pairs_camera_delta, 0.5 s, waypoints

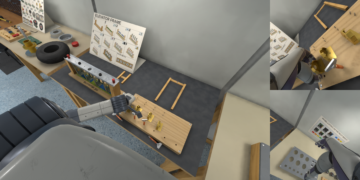R 580 130 79, 0 62 79, 56 -65 51, 96, tips 15 -12 123, 21 106 124, 4 106 125, -13 107 122, -28 104 102. L -43 104 742, -19 54 82, -49 67 -56, 33, tips 15 -13 124, 15 -80 126, 7 -43 74, -10 -40 66, -21 -40 59. Base. Camera 699, 0 -62 -79

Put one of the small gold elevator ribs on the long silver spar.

L: position x=+0 y=+0 z=+0 grip=-20 thumb thumb_x=+1 thumb_y=-15 thumb_z=-2 index index_x=+1 index_y=+16 index_z=-3 middle middle_x=+0 middle_y=+0 middle_z=-3 ring ring_x=+0 ring_y=+0 ring_z=-3 little little_x=+0 little_y=+0 little_z=-2 | base forward=+0 left=+0 turn_left=+0.0
